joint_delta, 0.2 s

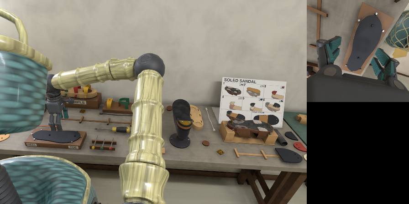R joints 115 8 66 94 -66 -70 -13, 689 174 106, 1 0 -100, -100 0 -1, 93. Torso joints 538. Base. Camera -153 -215 787, 84 -9 -53, -6 -100 7

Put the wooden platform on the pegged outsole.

R503551499524489485428499 B500500500
